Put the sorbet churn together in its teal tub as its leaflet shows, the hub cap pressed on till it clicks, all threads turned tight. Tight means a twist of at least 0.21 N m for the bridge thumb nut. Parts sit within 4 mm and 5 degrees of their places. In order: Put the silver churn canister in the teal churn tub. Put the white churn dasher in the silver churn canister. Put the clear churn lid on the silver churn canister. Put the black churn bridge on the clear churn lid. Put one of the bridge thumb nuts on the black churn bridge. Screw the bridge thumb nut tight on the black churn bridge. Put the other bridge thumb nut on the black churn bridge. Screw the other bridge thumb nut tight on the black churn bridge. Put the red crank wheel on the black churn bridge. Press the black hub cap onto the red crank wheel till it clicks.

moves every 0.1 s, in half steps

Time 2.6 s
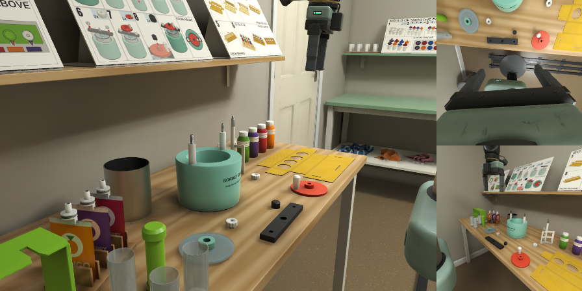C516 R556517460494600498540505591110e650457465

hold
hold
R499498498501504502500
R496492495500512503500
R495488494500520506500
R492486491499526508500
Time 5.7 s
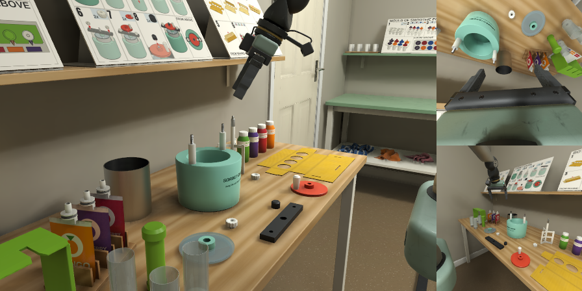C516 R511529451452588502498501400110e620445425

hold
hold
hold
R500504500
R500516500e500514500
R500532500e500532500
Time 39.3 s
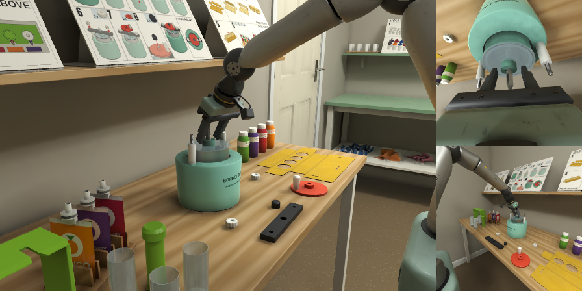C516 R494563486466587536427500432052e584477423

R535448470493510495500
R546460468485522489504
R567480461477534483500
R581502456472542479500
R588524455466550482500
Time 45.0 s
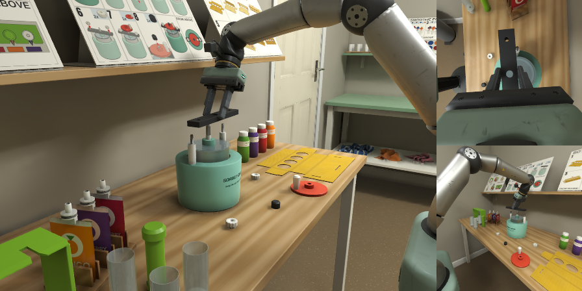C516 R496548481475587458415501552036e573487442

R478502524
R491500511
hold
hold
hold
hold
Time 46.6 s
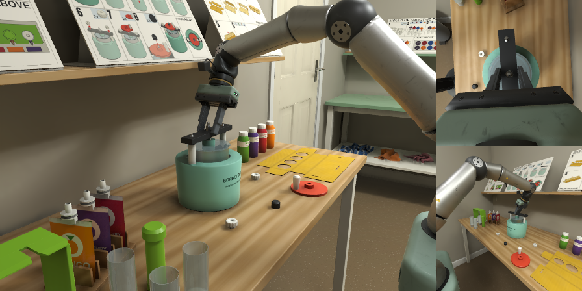C516 R493561485474587458415500553036e569492444

R500512500
hold
hold
R500500500500500500518
hold
hold
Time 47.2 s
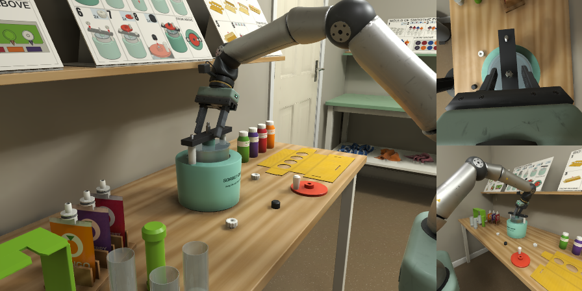C516 R493562484474587458415500553054e568493444

hold
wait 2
R508478512
R515454521
R528444518500496500500
R536448506503488497500
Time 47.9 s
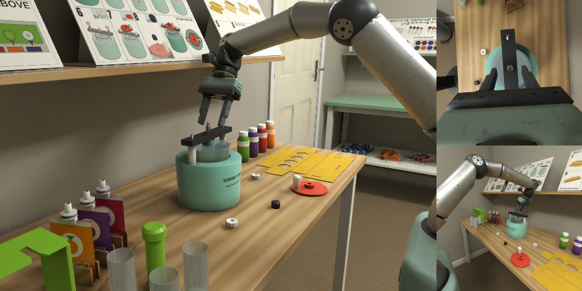C516 R496554488474587458415500552054e571491446

R555456484507472496500
R571470460512456495494
R575490440515444495500
R566510430517438496500
R552532426520432496500e528470444
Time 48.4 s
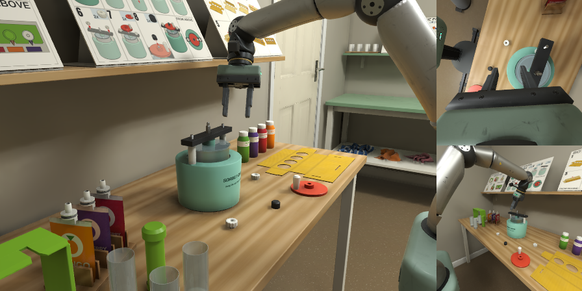C516 R514548476494592462401499512048e582480437

R538550425520426499500
R520566428521422503500
R506576434522420504500
R492582441521422509500
R480586449518424511500
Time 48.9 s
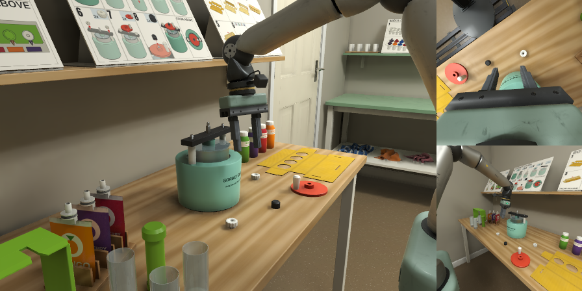C516 R518567458511598484418500442048e585477425

R474588454515428514500
R466590458513432515500
R468582466510444515500
R472572474506456513500
R478548484502472509500
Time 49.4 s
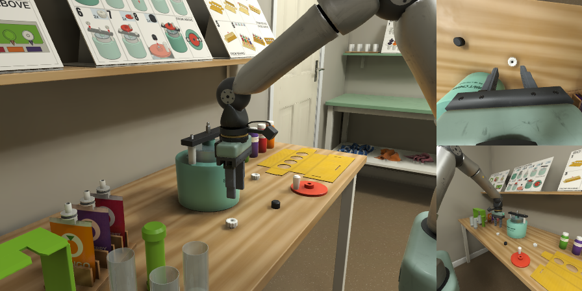C516 R510590447502600499465500406048e579480422

R489528494501486504500
R496512498500494503500
hold
hold
hold
hold
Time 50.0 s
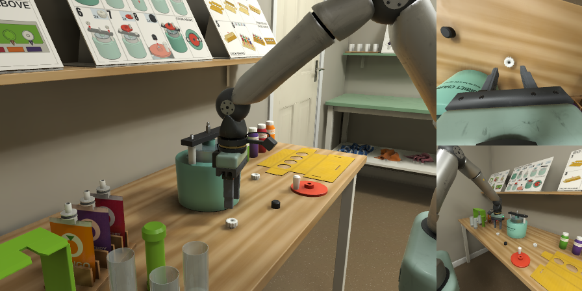C516 R509594446500600500471500404048e578482422

R500520500
R500542500
R500554500
R500552500e472522495
R500544500e476520494
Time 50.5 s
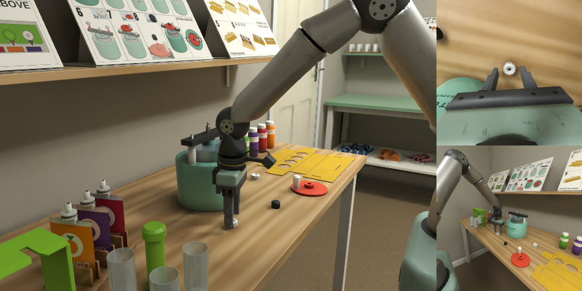C516 R509604447500600500471500404048e572486422

R499532498e483514499
R500516500e491506502
Re498502501
hold
R500500500500500500460
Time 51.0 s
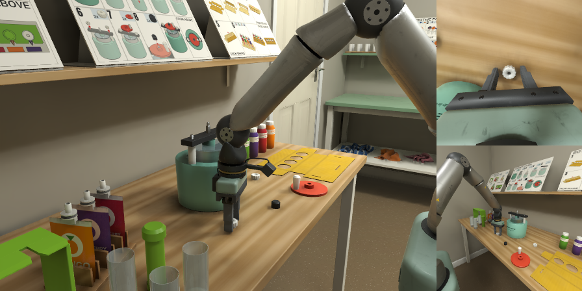C516 R509608446500600500471500404046e570488422

R500500500500500500460
R500500500500500500469
hold
hold
hold
